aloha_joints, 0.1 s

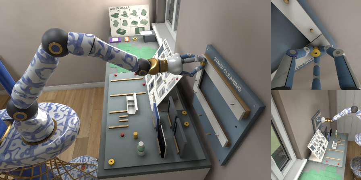R joints -11 36 -5 88 14 -34 -28, 822 65 396, 100 -1 0, 0 34 94, 19, tips 0 -17 146, 14 9 146, -14 12 146. Torso joints 592. Base. Camera 514 -517 801, 3 74 -67, 100 -8 -4
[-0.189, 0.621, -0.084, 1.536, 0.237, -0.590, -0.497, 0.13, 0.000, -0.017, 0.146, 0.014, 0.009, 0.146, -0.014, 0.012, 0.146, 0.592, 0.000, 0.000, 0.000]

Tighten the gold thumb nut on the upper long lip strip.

[-0.037, 0.618, 0.127, 1.545, 0.247, -0.616, -0.145, 0.03, 0.000, 0.007, 0.133, -0.012, -0.007, 0.126, 0.010, -0.009, 0.127, 0.591, 0.000, 0.000, 0.000]
